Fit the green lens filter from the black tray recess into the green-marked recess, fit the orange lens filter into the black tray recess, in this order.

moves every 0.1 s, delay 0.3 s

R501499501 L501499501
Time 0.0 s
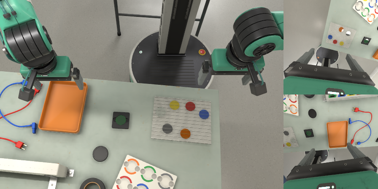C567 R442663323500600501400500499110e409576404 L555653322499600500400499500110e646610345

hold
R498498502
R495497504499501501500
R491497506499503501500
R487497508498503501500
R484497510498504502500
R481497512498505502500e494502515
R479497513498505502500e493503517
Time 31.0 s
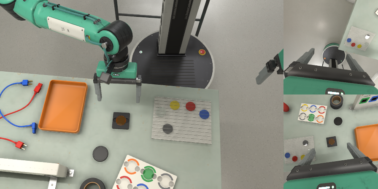C567 R483684321499590457400501505110e405649392 L595653322500600500400500500110e679613363

done
